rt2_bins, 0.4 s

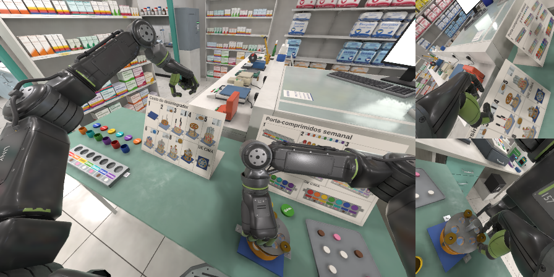R 252 -92 115, 0 0 -100, -96 -27 0, 15, tips 14 26 124, 17 68 125, 7 45 69, -10 42 61, -22 41 56. L 603 201 321, 0 -1 -100, -64 77 0, 16, tips 17 -25 107, 17 -69 108, 7 -44 74, -10 -41 66, -21 -39 60. Base. Camera 107 17 553, 74 14 -65, 19 -98 0

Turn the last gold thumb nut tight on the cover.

0 128 128 128 128 128 128 255 124 137 128 132 119 127 128 128 128 128 128 128 128 128 128 128 128 128 128 128 128 211 128 128 128 128 128 128 128 128 128 128 128 128 128 128 128 128 128 128
